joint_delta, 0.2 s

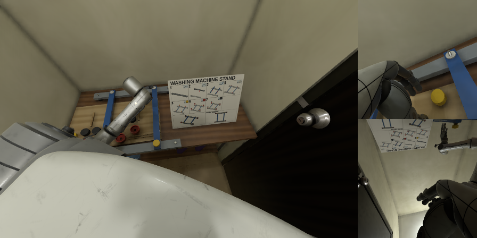R joints -58 13 -19 94 -10 101 -120, 80 -290 192, 44 -35 82, 51 85 9, 104, tips 9 -10 133, 25 112 135, 7 113 135, -11 113 131. L joints 3 31 -8 110 -2 -91 63, 525 470 87, -1 0 -100, -65 -76 0, 46, tips 14 -20 134, 26 -82 135, 7 -82 136, -11 -44 71. Torso joints 854. Base. Camera 115 27 718, 49 20 -85, 38 -93 0

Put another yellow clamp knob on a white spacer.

R500500500499500501500500t500500500i500500500m500500500r500500500 L534490484445490523513501t500500500i500500501r500500500 B500500500
